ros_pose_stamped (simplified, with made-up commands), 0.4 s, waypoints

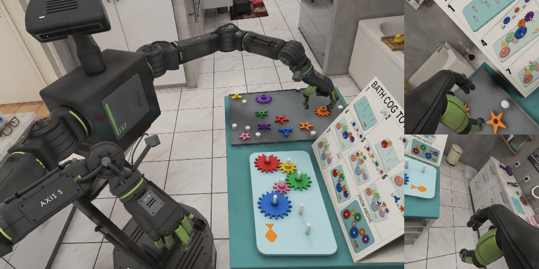R 411 -267 182, -1 0 -100, 99 -13 -1, 45, tips 15 17 124, 24 76 125, 7 77 125, -10 40 66, -22 39 59. L 586 398 107, -1 0 -100, -96 -27 1, 58, tips 15 -10 124, 24 -84 126, 7 -83 125, -10 -40 66, -21 -39 60. Base. Camera 685 -500 738, -43 64 -64, 88 46 -12
right_pose: {position: {x: 0.4109, y: -0.2669, z: 0.1822}, orientation: {x: -0.750, y: -0.661, z: 0.003, w: 0.001}}
right_gripper: {position: 0.0450}
right_thumb: {thumb_x: 0.0146, thumb_y: 0.0165, thumb_z: 0.1245}
right_index: {index_x: 0.0237, index_y: 0.0763, index_z: 0.1250}
right_middle: {middle_x: 0.0066, middle_y: 0.0766, middle_z: 0.1254}
right_ring: {ring_x: -0.0099, ring_y: 0.0400, ring_z: 0.0660}
right_little: {little_x: -0.0217, little_y: 0.0390, little_z: 0.0595}
left_pose: {position: {x: 0.5857, y: 0.3982, z: 0.1073}, orientation: {x: 0.795, y: -0.606, z: -0.004, w: 0.001}}
left_gripper: {position: 0.0583}
left_thumb: {thumb_x: 0.0149, thumb_y: -0.0101, thumb_z: 0.1243}
left_index: {index_x: 0.0236, index_y: -0.0835, index_z: 0.1257}
left_middle: {middle_x: 0.0067, middle_y: -0.0833, middle_z: 0.1251}
left_ring: {ring_x: -0.0097, ring_y: -0.0401, ring_z: 0.0661}
left_little: {little_x: -0.0209, little_y: -0.0388, little_z: 0.0598}
base: {forward: 0.0000, left: 0.0000, turn_left: 0.000}

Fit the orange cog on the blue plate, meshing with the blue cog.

right_pose: {position: {x: 0.4111, y: -0.2665, z: 0.1819}, orientation: {x: -0.751, y: -0.661, z: 0.003, w: 0.001}}
right_gripper: {position: 0.0453}
right_thumb: {thumb_x: 0.0147, thumb_y: 0.0160, thumb_z: 0.1239}
right_index: {index_x: 0.0237, index_y: 0.0767, index_z: 0.1254}
right_middle: {middle_x: 0.0066, middle_y: 0.0774, middle_z: 0.1254}
right_ring: {ring_x: -0.0100, ring_y: 0.0400, ring_z: 0.0659}
right_little: {little_x: -0.0215, little_y: 0.0389, little_z: 0.0594}
left_pose: {position: {x: 0.5927, y: 0.4882, z: 0.0829}, orientation: {x: 0.821, y: -0.571, z: -0.005, w: -0.001}}
left_gripper: {position: 0.0584}
left_thumb: {thumb_x: 0.0150, thumb_y: -0.0093, thumb_z: 0.1243}
left_index: {index_x: 0.0236, index_y: -0.0840, index_z: 0.1255}
left_middle: {middle_x: 0.0066, middle_y: -0.0834, middle_z: 0.1251}
left_ring: {ring_x: -0.0099, ring_y: -0.0403, ring_z: 0.0657}
left_little: {little_x: -0.0206, little_y: -0.0386, little_z: 0.0598}
base: {forward: 0.0000, left: 0.0001, turn_left: 0.000}
